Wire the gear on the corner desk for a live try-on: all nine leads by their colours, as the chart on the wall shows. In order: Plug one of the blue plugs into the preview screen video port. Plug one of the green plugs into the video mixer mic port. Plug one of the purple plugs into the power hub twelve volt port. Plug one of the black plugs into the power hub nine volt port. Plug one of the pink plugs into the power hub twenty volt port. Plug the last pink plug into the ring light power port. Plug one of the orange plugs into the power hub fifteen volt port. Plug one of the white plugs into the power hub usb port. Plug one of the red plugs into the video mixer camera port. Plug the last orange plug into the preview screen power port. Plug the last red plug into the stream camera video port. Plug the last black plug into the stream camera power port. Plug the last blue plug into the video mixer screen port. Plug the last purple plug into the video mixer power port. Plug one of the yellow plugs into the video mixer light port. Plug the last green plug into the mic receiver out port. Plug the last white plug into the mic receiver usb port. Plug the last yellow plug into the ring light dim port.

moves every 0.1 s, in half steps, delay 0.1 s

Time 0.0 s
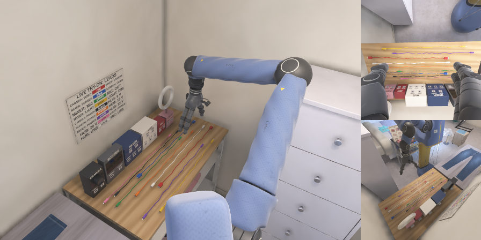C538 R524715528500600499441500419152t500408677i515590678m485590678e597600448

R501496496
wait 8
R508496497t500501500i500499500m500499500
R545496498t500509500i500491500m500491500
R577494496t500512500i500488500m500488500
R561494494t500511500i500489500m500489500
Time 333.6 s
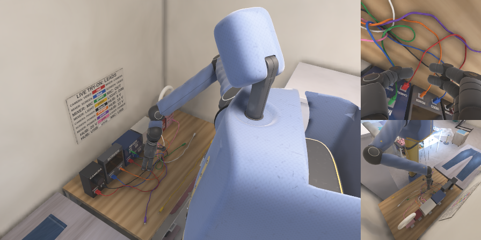C538 R462789513481598501507502400031t500472659i515526660m485526660e559652566

R507498434501462496500e472514496
R507498434501462496500e471518494
R507498432501462494500
R507498432503462494500
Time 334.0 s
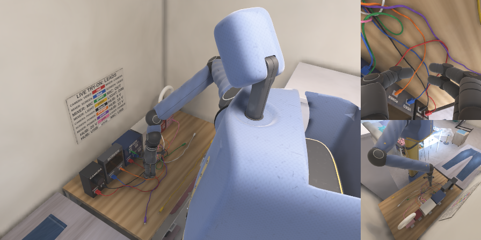C538 R463789501483599496531501405031t500472659i515526660m485526660e554654565

R505498434502462496500
R505498432502460496500
R507498434503462494500
R505498432503462494500
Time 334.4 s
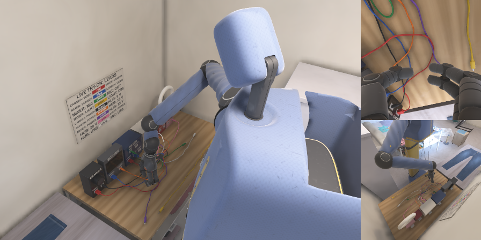C538 R464789487488599493557502418031t500472659i515526660m485526660e545660563

R507498432502462496500
R507498432504462497500
R507498432504462497500e442524482
R507498432504462497500e438522480
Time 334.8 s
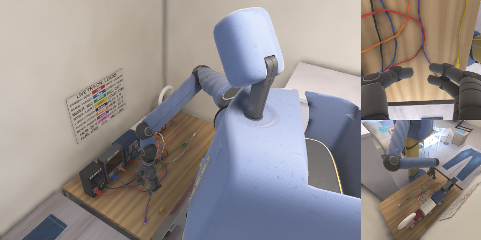C538 R466789471493600493580501440031t500472659i515526660m485526660e530667559

R507498432504462497500
R509498433504462497500
R509498433504462499500
R511500435504462499500
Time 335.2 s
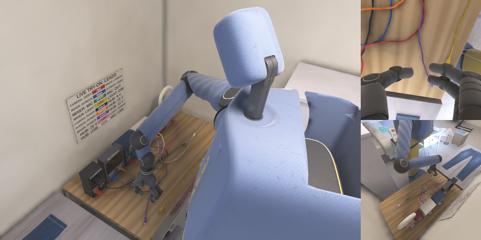C538 R467790459497600494592501462031t500472659i515526660m485526660e520672554

R512512437506462499500
R511522445506464499500
R509532465504474499500
R504532486502488498500
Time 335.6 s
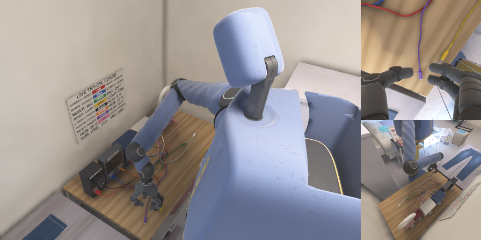C538 R469792446499600497599501489031t500472659i515526660m485526660e507680546

R502526496500496500500
R502514498500498500500
R502506498
R500500498
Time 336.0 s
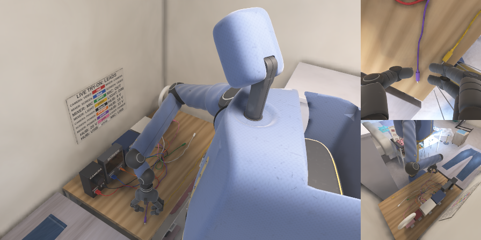C538 R470798445500600498600500496031t500472659i515526660m485526660e506683544

hold
hold
hold
R494510483500488500500t500505500i500495500m500495500e489502494
R487522472500478500500
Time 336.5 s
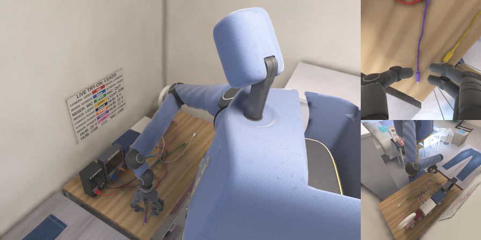C538 R469799445500600498600500496031t500472659i515526660m485526660e506683544

R489526476t500502499i500499500m500499500
R495522489t500508495i500493497m500493497
R501518496500498502500t500501498i500498499m500498499
R502516498t500507496i500492497m500492497
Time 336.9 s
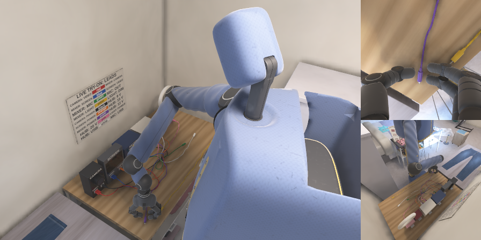C538 R467804441500600498600500506019t500479656i515521659m485520659e502687541

R502512498t500499502i500499501m500499501
R502510498t500497503i500502502m500502502
R501504496
Ri500505503m500505502
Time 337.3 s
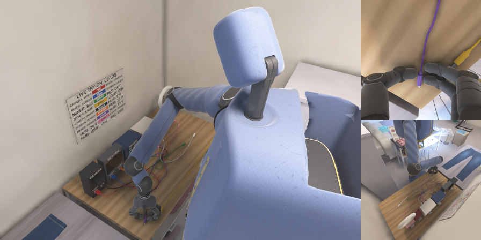C538 R467807441499600498600501506014t500480657i515517658m485517658e503688540

Rt500497502i500505503
Ri500506503m500505502
Rt500503502i500499503m500498502
Rt500505501i500498502m500497501
R504502499i500497502m500496501
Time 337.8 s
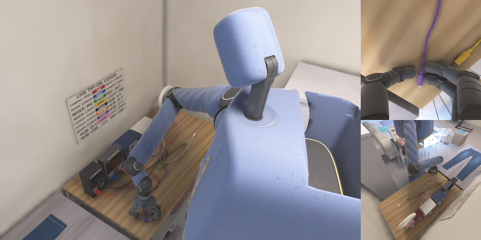C538 R467807441499600498600501506018t500479658i515519659m485520659e503688540

R502502498t500504500i500496501m500495500
Rt500503500i500496501m500496500
Rt500503500i500496501m500496500
Rt500503500i500496501m500496500
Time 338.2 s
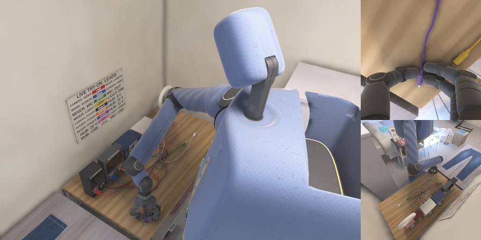C538 R467807441499600498600501506008t500484658i515515659m485515660e503688541

Rt500498500i500496501m500501500
Ri500496501
Ri500496500m500501500
Ri500496501
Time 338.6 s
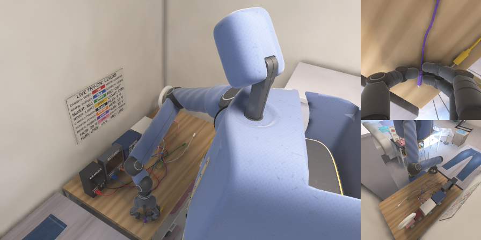C538 R468807441499600498600501506006t500484658i515511659m485514660e503688541

Ri500496501
Ri500496501
Ri500496501
Ri500496501
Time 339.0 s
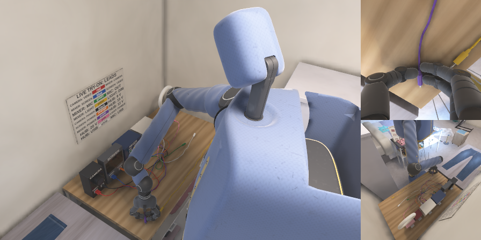C538 R468807441499600498600501506005t500483658i515506659m485514659e503688541

Rt500502500i500501500m500499500
Rt500504499i500500499m500498500
Rt500505498i500500499m500497499
Rt500504499
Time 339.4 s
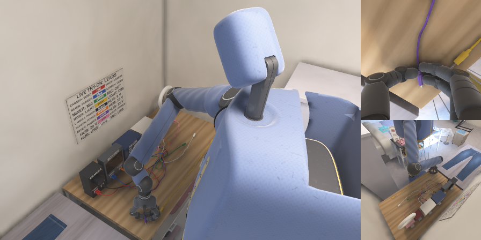C538 R467807441499600498600501506003t500484658i515505659m485514659e503688541

R502496498
R502488498
R501482496
R501478496t500501499i500499500m500498499
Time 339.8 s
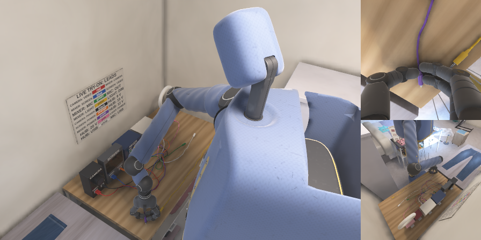C538 R467806441499600498600501506002t500485658i515506659m485514660e503687541

R500476498m500498500
R502476498
R502484498
Rt500502500
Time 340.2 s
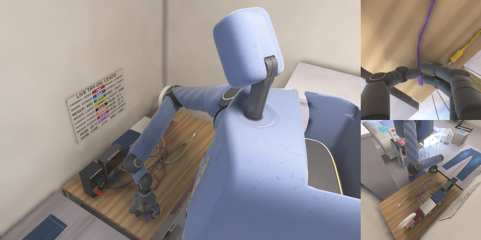C538 R467802441499600498600501506003t500485658i515506659m485514660e502685541

R500496498
hold
R500494498t500503498i500498499m500497498
R502480500500502500500t500504498i500497499m500496498
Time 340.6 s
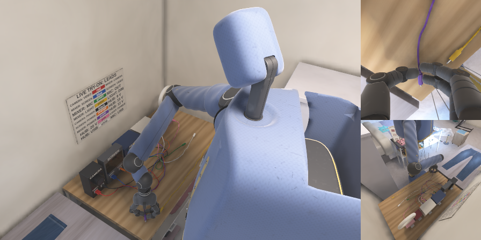C538 R467801441499600498600501506002t500485659i515506660m485514660e502685542

R501460504500506500500i500496499e494472511
R498440512500514498500t500504498e479442519
R498428518500524498500t500505497i500496498m500496498e470414526
R499422522500532498500t500506497i500496498m500495498e478408529
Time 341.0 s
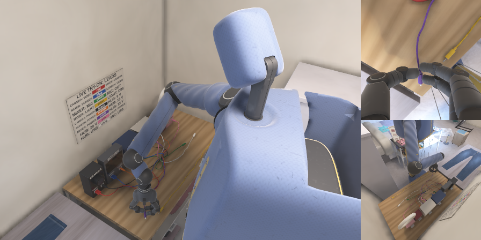C538 R467793443499600498600501501001t500486659i515505660m485513660e500679544

R499422524498536498500e488408529
R498422528499538496500t500507496i500495497m500494497e500412532
R500426534499538496500i500494497e522426535
R502434545498538498500t500508496m500493497e549440539
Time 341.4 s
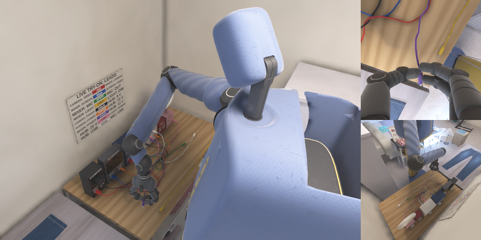C538 R467777449500600497597500476000t500486658i515505660m485513660e496660550

R505444555498538498500
R504452563498538498500t500509495i500494496
R507460569498538498500i500493496m500492496
R509470574498536498500t500510495m500491496
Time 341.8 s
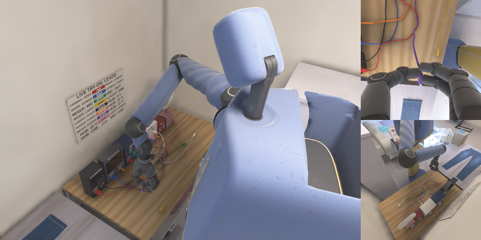C538 R467765460500600495586498449000t500486659i515504660m485513660e509649558

R509478574498536500500t500510494i500492495
R510484576500538500500m500490495e597468529
R510488576500538500500t500511493i500491495e594468524
R510492578498536500500
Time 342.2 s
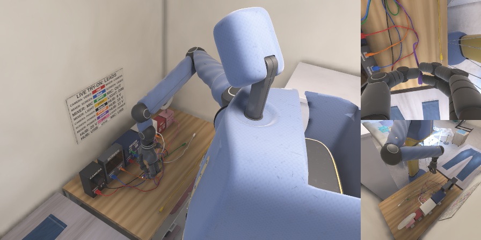C538 R469760479499600494566496425000t500487659i515504660m485513660e533640566

R510496578498538500500m500490495
R512498578498538500500
R510500578500538500500
R508504578500538502500
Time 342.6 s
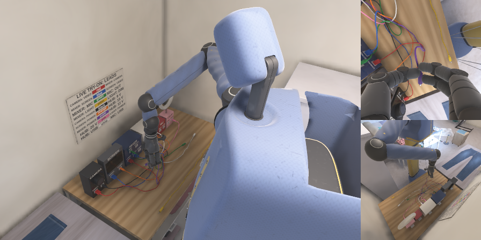C538 R471760496497600493543495410000t500487659i515504660m485513660e551636568

R508510578500538502500
R506514575498536502500
R504518575498536502500
R501526573500538502500
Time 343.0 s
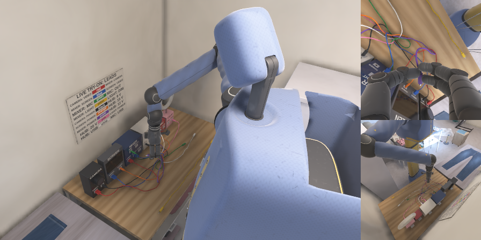C538 R472763513495600492516493402000t500487659i515504660m485513660e564634568

R499534568500538502500t500513492i500490494m500489494
R496542562498538502500
R493550556498538502500t500515490i500488492m500487493
R488558545500538502500t500517489i500486491m500485492
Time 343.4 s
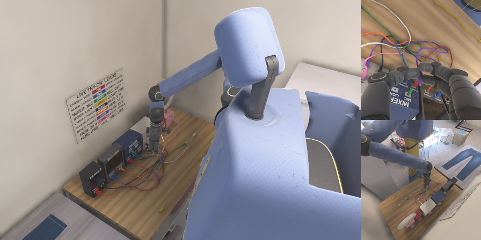C538 R472771528492599492488492401000t500487659i515504660m485513660e567634568

R485564538500538502500t500517488
R481566534500538502500t500518488m500484492
R482566532501536504500i500486490m500484491
R478564531501534504500t500519487i500485490m500483491e468524498
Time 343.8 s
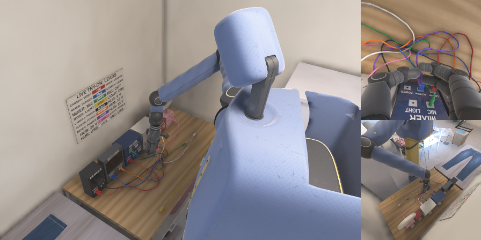C538 R469784536490599494464491407000t500487659i515503660m485512660e564638568

R474556531502530502500m500483490
R472540527500520502500t500520486
R475522519i500484490m500482490
R482508512502502502500t500521485i500484489
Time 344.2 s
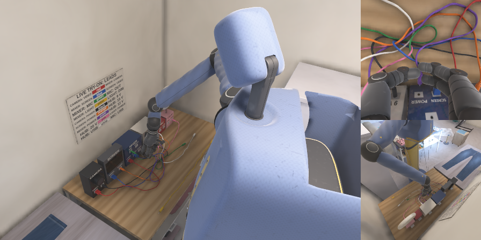C538 R463797544488599496445490417000t500487659i515503660m485512660e556644567

R489502505502502502500t500520486m500483490
Rt500517489i500487491m500486492
R498496498t500513492i500490494m500488494
Rt500512492m500489494
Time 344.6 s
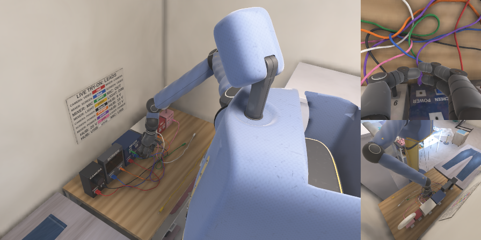C538 R461798546487599497444490418000t500487659i515503660m485512661e555645567

hold
hold
R490492503498498502500
R481488508496496503500
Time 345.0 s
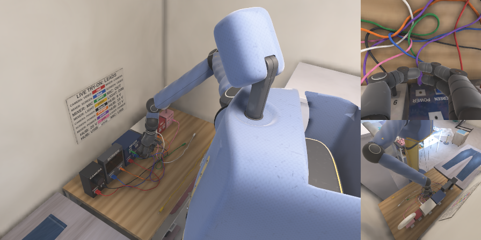C538 R460798546487599496444490418000t500487659i515503661m485512661e555645567

R481490508
R487496506
R492498503
R494500501
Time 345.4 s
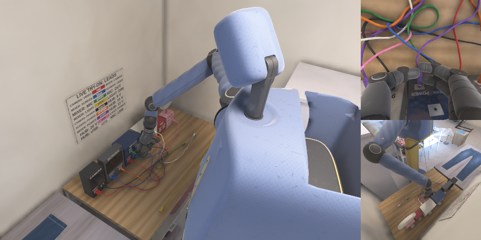C538 R456797547486599494446487417000t500487659i515503661m485512661e554645567

R496500501
R496500501
R496498501
R494496501t500515490i500489492m500487493
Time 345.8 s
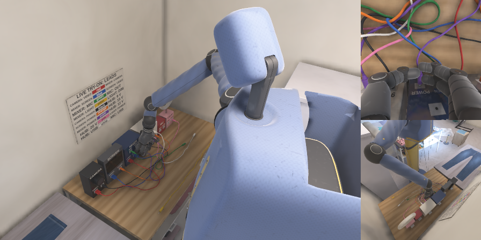C538 R455798548486599494446487417000t500487659i515503661m485512661e553645567

R492496503t500517489i500487491m500485492
R487496504t500519487i500485490m500484491
R485496506t500521485i500483488m500482489
R485494508t500523483i500482487m500480488
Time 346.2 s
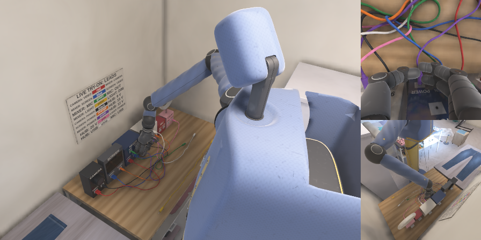C538 R455798549486599494446487417000t500487659i515503661m485512660e552646567

R483494510t500524482i500481486
R485496508m500479487
R485494508
hold
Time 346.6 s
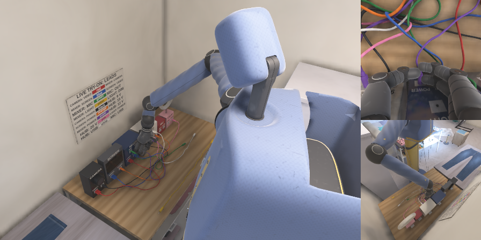C538 R454798549486599494446488417000t500488659i515503661m485512660e551646567

hold
R490496503t500521484i500484488m500482489
R496496499500500502500t500509492i500497494m500493494
R498496500t500494499i500513498m500506498
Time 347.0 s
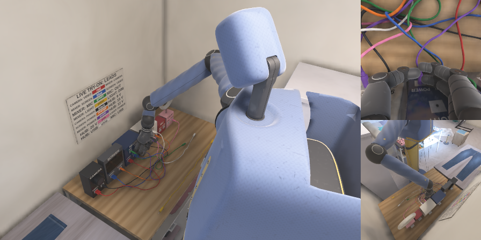C538 R454798549486599494446488417000t500488659i515503660m485512660e551646567

R502496496t500488501i500518500m500510500
R516490488500498500500t500487502i500519501m500511501
R535484478500492498500t500491500i500512501
R552470470502484498500t500498499i500504500m500503500
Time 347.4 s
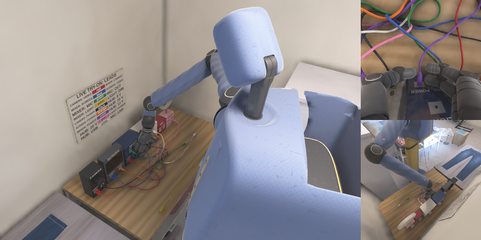C538 R455797548486599494447487416022t500476660i515521660m485521660e552645567

R557458465502474498500
R552448458502468498500i500499500m500499500e534466504
R539444451500464498500t500501500e524470503
R530450439501462496500e514482502
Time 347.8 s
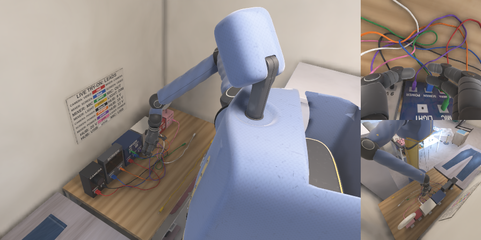C538 R466788540488599493465489407024t500476658i515523660m485522660e561640568

R527460431502462496500e508492501
R522470422502462496500
R521480416502464496500
R521486414502464496500
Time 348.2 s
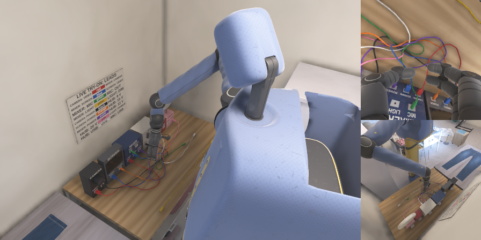C538 R472781523492599492495492400023t500476658i515523660m485522660e562637568

R521490414502462498500
R521494416502462498500
R521496414502464498500
R519496414504464499500
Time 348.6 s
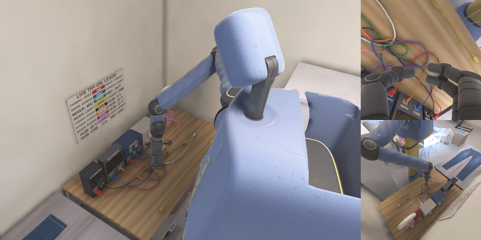C538 R476780507495600492519494402023t500476658i515523660m485522660e558640568

R519496416504464499500
R519498414502464498500e448520493
R521500416502464498500e448520493
R521502414504462501500e445526491
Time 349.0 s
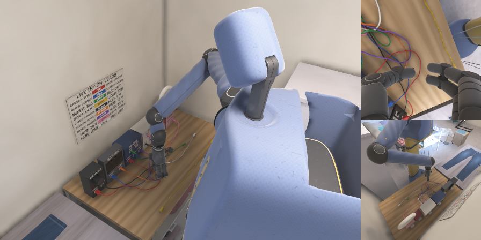C538 R480779490498600494545496411023t500476658i515523660m485522660e548644567

R523504414504462501500
R523508416502464500500
R523512416502464500500
R522522420504462501500
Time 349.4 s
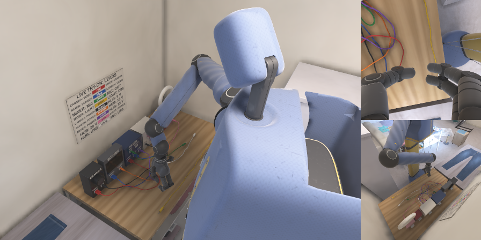C538 R484781472499600496567498426023t500476658i515523660m485522660e534651564

R522534426504464501500
R522548440502466500500e453548472
R518556456502470500500e471542478
R511550475502480502500e494532487
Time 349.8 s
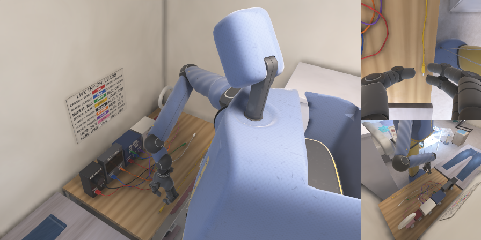C538 R489790458499600498584500446023t500476658i515523660m485522660e520663558

R506538489
R501524496500498500500
R500514498500498500500
R500506498
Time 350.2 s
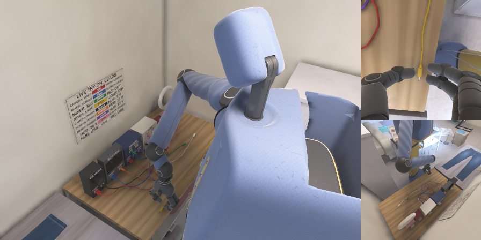C538 R489798456499600499588500452023t500476658i515523660m485522660e517669555

hold
hold
hold
R502518498500498500500t500501500m500499500
R502538498t500504498i500497499m500496499
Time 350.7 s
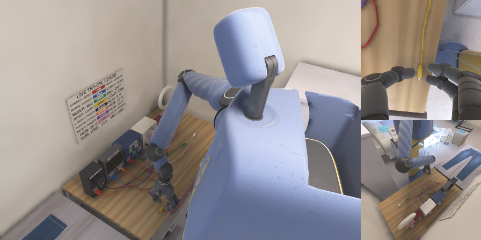C538 R489799456498600498588501453023t500476658i515523660m485522660e518670555

R502536498t500501500i500499500m500499500
R500522498t500505498i500496499m500496499
R501512496t500499501i500500501m500501501
R502508496
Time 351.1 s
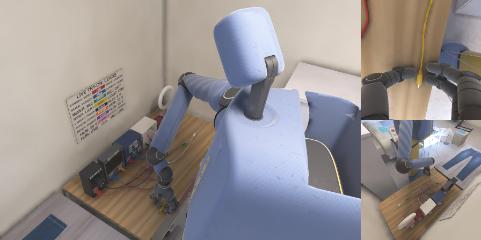C538 R489806456499600499588500453019t500479658i515521659m485520659e518673554

R502504498m500503501
Rt500498501i500502502
Rt500498501i500503502m500504501
hold
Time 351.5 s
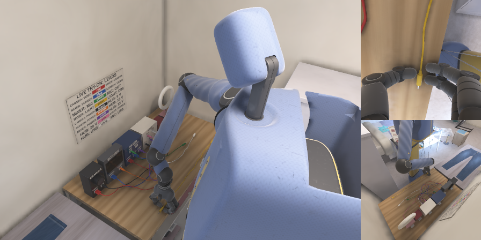C538 R489807456499600498588500453019t500479658i515520659m485520659e519673554

Rt500503501i500498502m500498501
R502502498t500504501i500497502m500497501
R502500498m500496501
R500500498t500504500i500496501m500496500
Rt500503500i500496501m500495500
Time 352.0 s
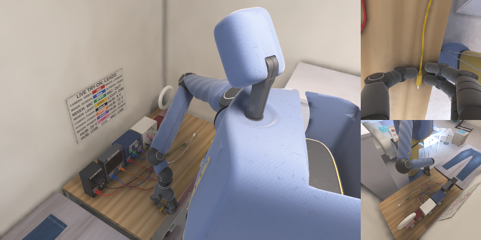C538 R490806456499600498588500453013t500482658i515517659m485517660e519673554

Rt500503500i500496500m500495500
Rt500503500i500496500m500495500
Rt500503500i500496501m500499500
Rt500498500i500496501m500501500
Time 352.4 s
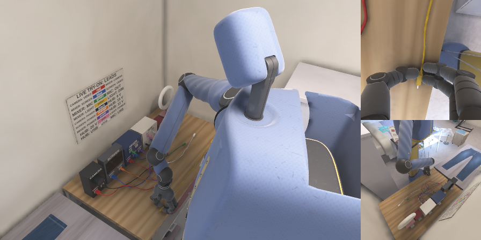C538 R489806456499600498588501453005t500485658i515513659m485513660e519673554

Ri500496501
Ri500496500
Ri500496500
Ri500496500
